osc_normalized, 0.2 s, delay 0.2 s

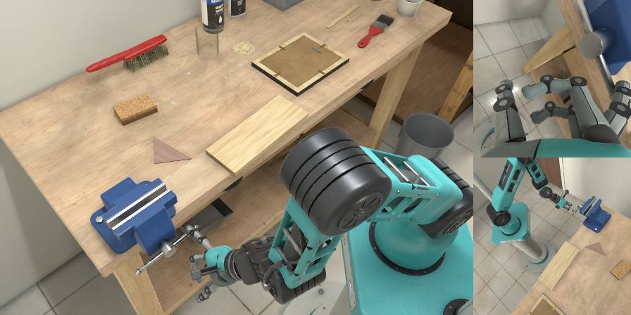R 482 78 888, 70 -21 -68, 26 -81 52, 106, tips 0 -64 122, 19 -18 82, 0 86 108, -19 -18 82. Camera 378 441 1721, 3 -63 -78, -100 -4 0

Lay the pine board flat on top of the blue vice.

[-0.066, -0.203, 0.022, 0.106, 0.140, -0.027, -1.00, 0.000, 0.000, 0.000, 0.000, 0.000, 0.000, 0.000, 0.006, 0.003, 0.000, 0.000, 0.000]
